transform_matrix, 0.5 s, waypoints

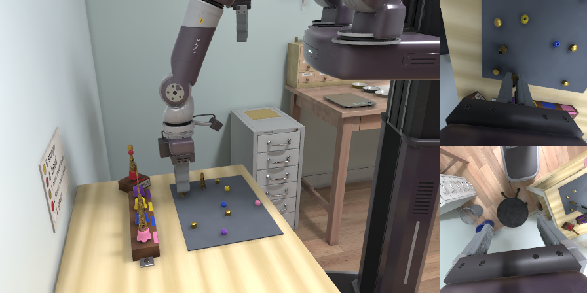R 322 -138 330, 0 0 -100, 0 100 0, 94. L 445 244 37, 0 0 -100, -34 94 0, 12. Base. Camera 285 980 431, 9 -92 -37, -100 -9 -2
right matrix: -1.000 0.000 -0.002 0.322 0.000 1.000 -0.001 -0.138 0.002 -0.001 -1.000 0.330; gripper: 0.094
left matrix: -0.942 -0.335 -0.002 0.445 -0.335 0.942 -0.001 0.244 0.003 0.000 -1.000 0.037; gripper: 0.012
base: 0.000 0.000 0.000

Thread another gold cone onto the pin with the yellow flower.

right matrix: -1.000 0.000 0.000 0.321 0.000 1.000 0.000 -0.139 0.000 0.000 -1.000 0.330
left matrix: -0.946 -0.325 -0.006 0.472 -0.325 0.946 -0.004 0.276 0.007 -0.002 -1.000 0.112; gripper: 0.010
